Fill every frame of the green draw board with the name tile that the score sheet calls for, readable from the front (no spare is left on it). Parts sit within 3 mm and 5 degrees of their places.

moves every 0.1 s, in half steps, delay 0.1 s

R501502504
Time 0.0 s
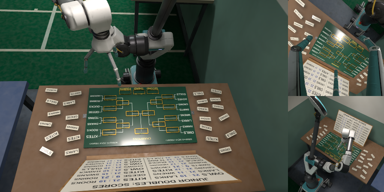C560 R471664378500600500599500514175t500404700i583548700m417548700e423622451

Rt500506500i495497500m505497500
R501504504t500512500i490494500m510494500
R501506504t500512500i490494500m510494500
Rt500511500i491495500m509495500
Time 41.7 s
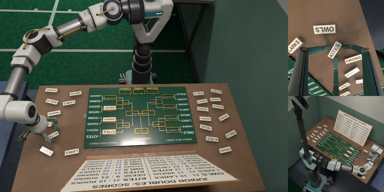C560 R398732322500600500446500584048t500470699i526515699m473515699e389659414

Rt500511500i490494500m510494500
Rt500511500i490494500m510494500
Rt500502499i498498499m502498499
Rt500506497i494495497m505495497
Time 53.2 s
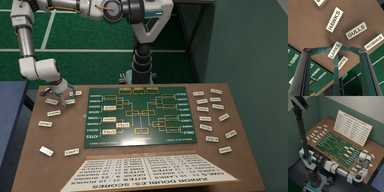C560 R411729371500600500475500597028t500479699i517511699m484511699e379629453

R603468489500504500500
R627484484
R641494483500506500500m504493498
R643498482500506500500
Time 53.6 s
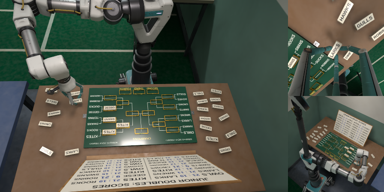C560 R425722369500600500477500597028t500478700i517511699m484511699e379633446

R644500484500506500500i496493498m503492498
R644500484500506500500i493495498m507495498
R646500483500506500500e561606363
R646500483498506501500
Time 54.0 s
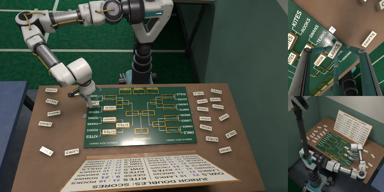C560 R449722366500600500480500598028t500478700i516511699m483510699e383649427

R646500483498506501500i497494499m505494498
R646500483m503494499
R646500483500506500500
R646500483499506498500i497493498m502493498e615544386
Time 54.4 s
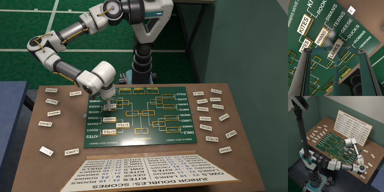C560 R473722362500600499483500599025t500479700i514511699m486511699e396664405

R646500483499506498500e616520394
R644500484497506499500e615498403
R644500484e620490410
R644500484498506501500i499493499e622480417
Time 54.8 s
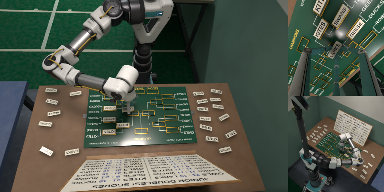C560 R498722359500600499487501599025t500478700i514511698m486510698e415669386

R644500484e626484426
R646500483497506499500e630492438
R644502484499506498500i495495498m504495498e632496448
R642502485499506498500e630482455
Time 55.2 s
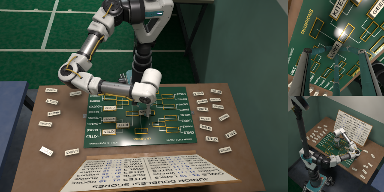C560 R522722355499600499490501599025t500478700i514510699m486510698e436667373

R639500483497506499500e627476462
R627500486e618480472
R609500488497504499500
R581506493
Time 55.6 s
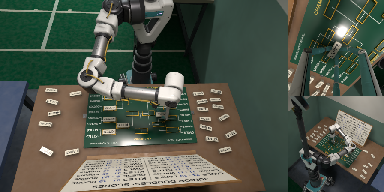C560 R545722352499600499493501600025t500478700i514511698m486511698e458663366

R550512496499502498500
R525514499
R509512501
R503506503
